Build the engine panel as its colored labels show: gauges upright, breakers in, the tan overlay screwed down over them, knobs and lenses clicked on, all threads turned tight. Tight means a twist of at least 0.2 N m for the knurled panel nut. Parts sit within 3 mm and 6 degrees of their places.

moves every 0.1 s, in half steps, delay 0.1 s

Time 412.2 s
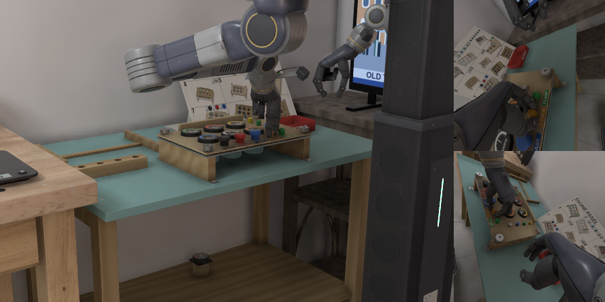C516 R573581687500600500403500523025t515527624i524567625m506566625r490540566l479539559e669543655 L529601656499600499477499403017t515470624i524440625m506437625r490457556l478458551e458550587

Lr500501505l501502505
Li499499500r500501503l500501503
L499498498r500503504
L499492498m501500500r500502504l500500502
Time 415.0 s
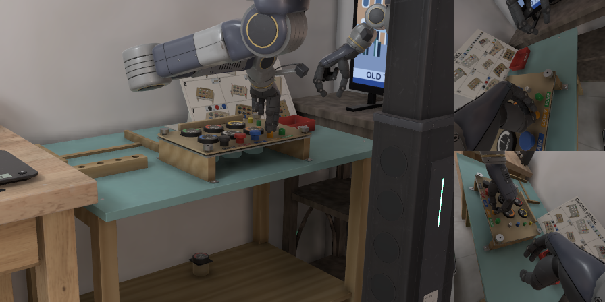C516 R573581687500600500403500523025t515527624i524567625m506566625r490540566l479539559e669543655 L529599657500600501477501403000t515460623i524447625m506450621r490460563l479460557e457550586

hold
hold
L499532496t501498499m501496503r500499499
L499534496l500499499
L499534496i500501500r500499498
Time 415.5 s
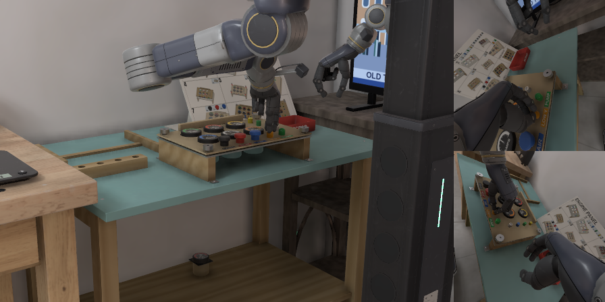C516 R573581687500600500403500523025t515527624i524567625m506566625r490540566l479539559e669543655 L529599657500600501477501403000t515460623i523447624m506450621r490459561l479460555e457550586

L499534496t501496500m500496504l500499499
hold
Ll501500500
R499500502 Lt501496499r500500501
L499540496
L499542498
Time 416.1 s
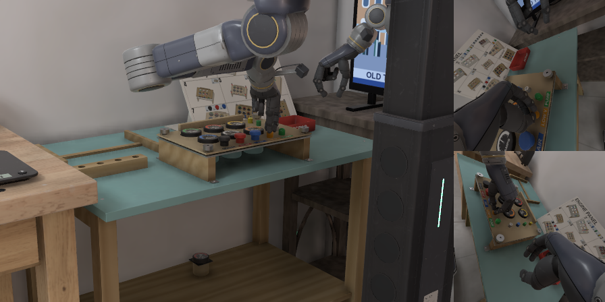C516 R573581687500600500403500523025t515527624i524567625m506566625r490540566l479539559e669543655 L529599657500600502477502403000t515460623i524447625m506450620r490458560l479459554e457550586

L499544496r500500499
Ll500500499
hold
L498542499
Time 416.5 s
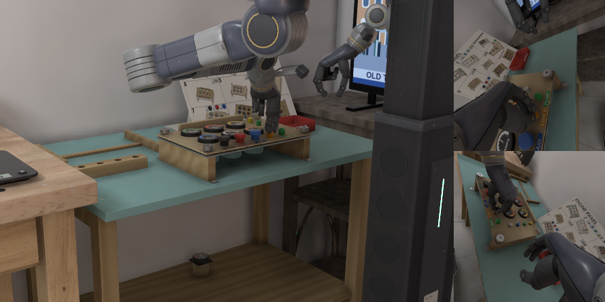C516 R573581687500600500403500523025t515527624i524567625m506566625r490540566l479539559e669543655 L529599656500600502477502403000t515460623i524447625m505451620r490458559l479459554e457550586

hold
L498544501r499500501l500500501
hold
L498546499
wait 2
L498528501
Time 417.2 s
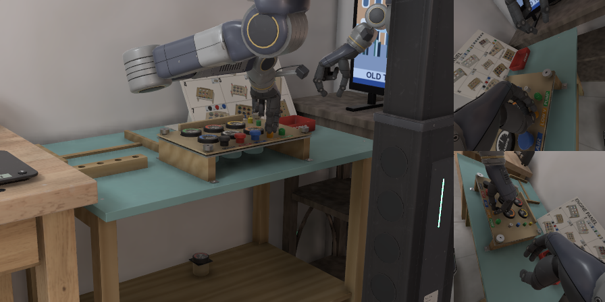C516 R573580686500600500403500523025t515527624i524567625m506566625r490540566l479539559e669543655 L529599656500600502477502403000t515459622i524447625m505452619r490458560l478459554e457550586

L498512501
L499500502t501501501i500498500m501491505r500500501l501501501
L501488502t500509502i501491501m501486505r500500502l501502503e497490503
L501488498t499514502i501489501m501484504r500499504l500500503e499488504
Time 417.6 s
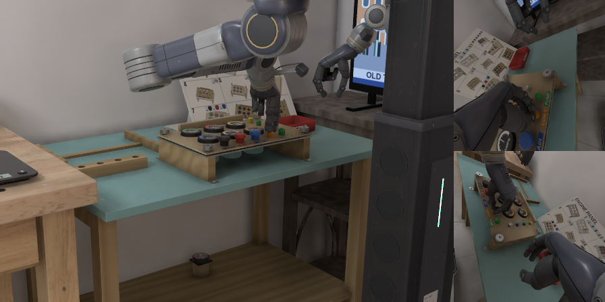C516 R573581687500600500403500523025t515527624i524567625m506566625r490540566l479539559e669543655 L529598657500600500477500403000t516459623i524446625m506450622r490459560l478459555e457550586

L501494496t499513501i500489500m500489501l500500503
L501506496m500494500r500500502l500500502
L499514498l501501502
L499516498r500501501
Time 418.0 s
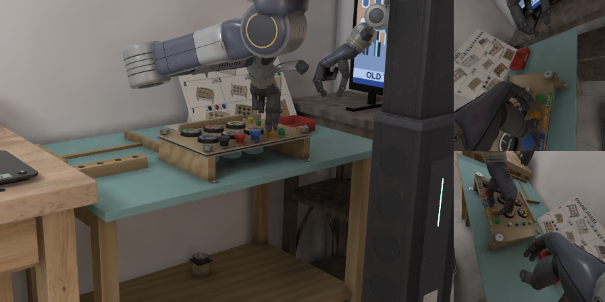C516 R573581687500600500403500523025t515527624i524567625m506566625r490540566l479539559e669543655 L529598657500600500477500403024t515472624i524434625m506434625r490458564l478460558e457549587

L499514498t500494500i500503500m500504500r500501502
L499510498t500494500i500504500m500505500
Lm500505500r500501501
Lt500496500i500504500m500505500
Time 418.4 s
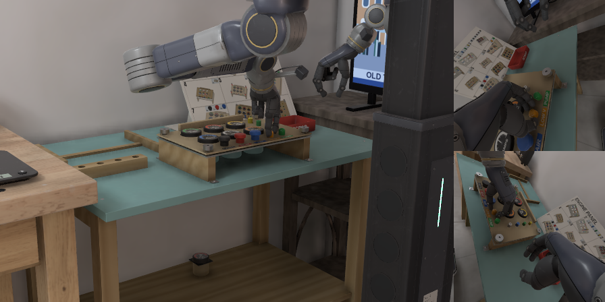C516 R573581687500600500403500523025t515527624i524567625m506566625r490540566l479539559e669543655 L529600657500600500477500403021t515471624i524434625m506435625r490459566l479461560e458550586

Lt500501500i500504500m500505500
Li500504500m500505500
L499502498i500504500m500500499
Li500504501m500499500
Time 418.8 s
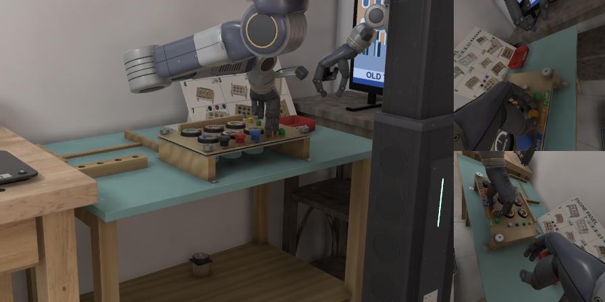C516 R573581687500600500403500523025t515527624i524567625m506566625r490540566l479539559e669543655 L529601657500600500477500403014t515469625i524440625m507441626r490460566l479461560e458550586

Li500504500
Lt500496499i499501499m500502500
Lt501493499i499502499m500504499r500500498l500500498
L499500496t501495499i499501499m500503499r500500497l500500497
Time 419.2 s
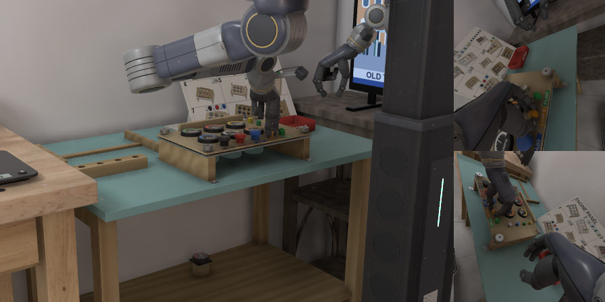C516 R573581687500600500403500523025t515527624i524567625m506566625r490540566l479539559e669543655 L529601657500600500477500403013t515470624i524443626m507440626r490460566l479461560e458551586

L499500496t501495499i499502499r500500497
Lt500494498i499503498r500500497l501500497
Lm499503498r500500497
Lr500500497l501499498
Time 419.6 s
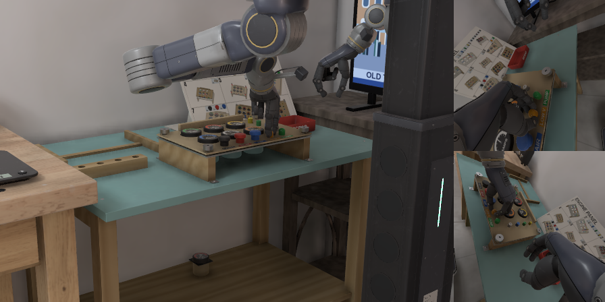C516 R573581687500600500403500523025t515527624i524567625m506566625r490540566l479539559e669543655 L529601657500600500477500403012t515468624i524441625m507441625r490460563l479461557e458551586

Lr500500497l500499498
hold
L499496496
L499494496r500499499l500499499
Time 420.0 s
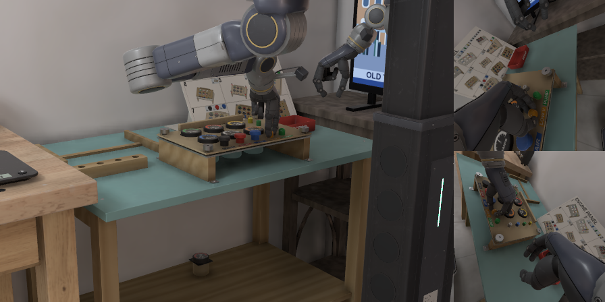C516 R573581687500600500403500523025t515527624i524567625m506566625r490540566l479539559e669543655 L529601657500600500477500403011t515468624i524442625m506441625r490460559l479460554e458551586

hold
hold
Lr500499499
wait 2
L499494498
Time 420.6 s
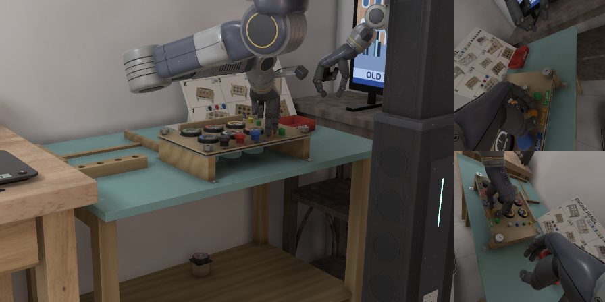C516 R573581687500600500403500523025t515527624i524567625m506566625r490540566l479539559e669543655 L529600657500600500477500403011t515468624i524441625m506441625r490458558l478459553e458550586

L499488498
L501484496
L501484496t499495499i500503500r500499499l500500499
L499484498
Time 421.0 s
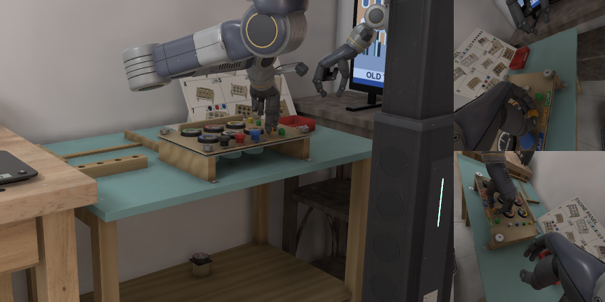C516 R573581687500600500403500523025t515527624i524567625m506566625r490540566l479539559e669543655 L529598656500600500477500403011t515468624i524441625m506441625r490458558l478459553e457550586

L500486500
L499490498
L499494496
hold
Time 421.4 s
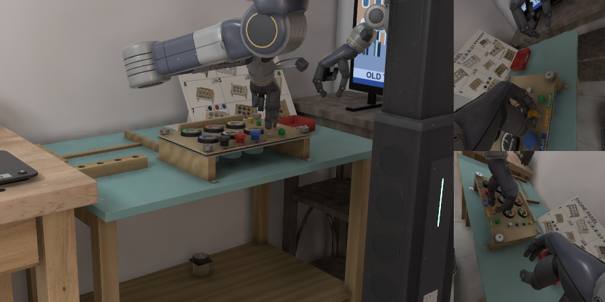C516 R573581687500600500403500523025t515527624i524567625m506566625r490540566l479539559e669543655 L529596657500600500477500403011t514468624i524442625m506441625r490458557l478459552e457548587

L501498498
hold
hold
hold
L499504498
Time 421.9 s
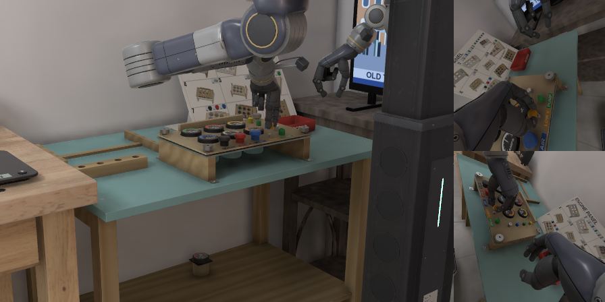C516 R573581687500600500403500523025t515527624i524567625m506566625r490540566l479539559e669543655 L529595657500600500477500403011t514468624i524442625m506441625r490458557l478459552e457548587

L499508498t500493498i499503499e501496502
L499510498498500501500
L501510498
L501510498499500502500
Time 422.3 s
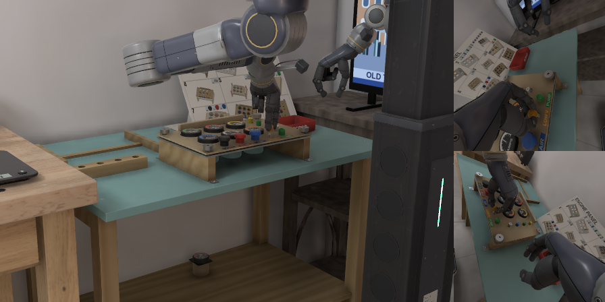C516 R573581687500600500403500523025t515527624i524567625m506566625r490540566l479539559e669543655 L529597657499600499477499403011t514468624i524442625m506441625r490458557l478459552e457548587

L499508498
L499508498
L501510498
L501510498
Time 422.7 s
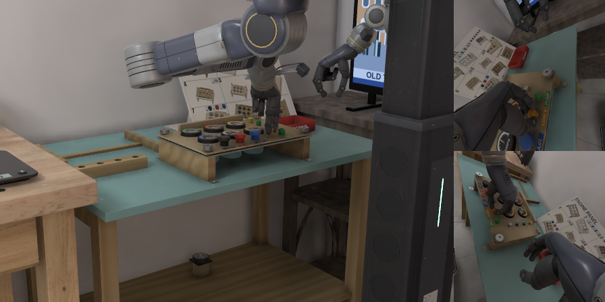C516 R573581687500600500403500523025t515527624i524567625m506566625r490540566l479539559e669543655 L529599657498600498477498403011t514468624i524442625m506441625r490458557l478459552e458548588

L499510498
hold
L499502496
Lt501493498m500504499
Lt501492498i499504499
